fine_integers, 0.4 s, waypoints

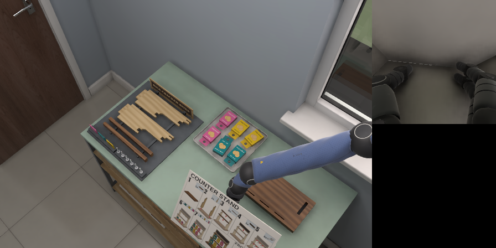R 596 323 39, -45 55 -70, -77 -63 0, 100, tips 0 -62 177, 15 60 178, -15 60 178. Base. Camera 213 510 1620, 51 -14 -85, -33 -94 -4
59581,32347,3885,-23781,11269,9979,10003,0,-6215,17653,1517,6035,17832,-1517,6040,17800,0,0,0

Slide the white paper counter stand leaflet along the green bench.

59343,32819,3827,-23750,11296,9971,9999,0,-6200,17625,1517,6075,17831,-1517,6066,17802,0,1,0
